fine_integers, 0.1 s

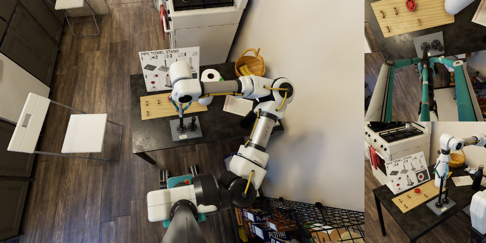R 446 -63 326, 0 1 -100, -65 -76 0, 28, tips 0 -21 199, 17 10 199, -17 10 199. Camera 87 -15 1077, 37 -5 -93, -15 -99 0
44606,-6296,32635,-29408,10919,64,2775,0,-2060,19910,1714,1019,19935,-1748,1030,19941

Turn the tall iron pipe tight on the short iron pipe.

44634,-6298,32629,-29257,11301,83,2062,0,-1660,19910,1314,719,19935,-1348,730,19941
